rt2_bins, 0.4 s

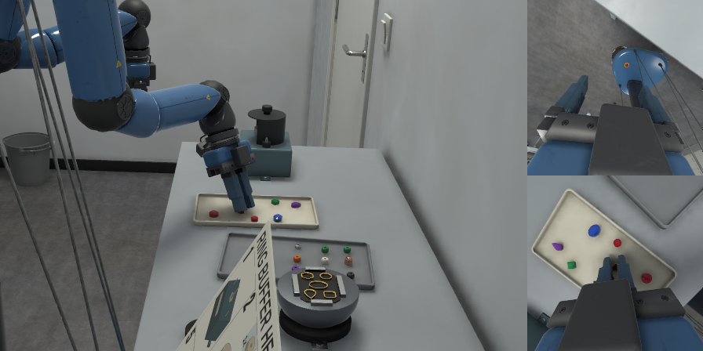R 412 -70 886, 21 -40 -89, -88 -48 1, 13. L 263 288 982, 0 0 -100, 0 -100 0, 94. Base. Camera -38 -1316 1486, 34 86 -37, 94 -35 5

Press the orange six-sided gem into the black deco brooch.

0 128 110 156 128 128 143 255 128 128 128 128 128 128 0 128 128 128
